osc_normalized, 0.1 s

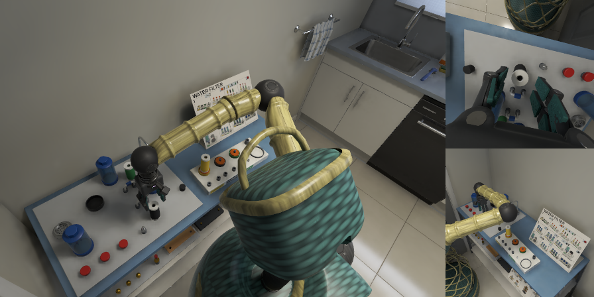R 510 125 145, 0 -1 -100, -21 98 0, 56. Camera -1 203 986, 56 -39 -73, -46 -88 11

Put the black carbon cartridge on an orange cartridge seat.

[0.004, 0.004, -0.033, 0.000, 0.000, 0.000, 0.01]
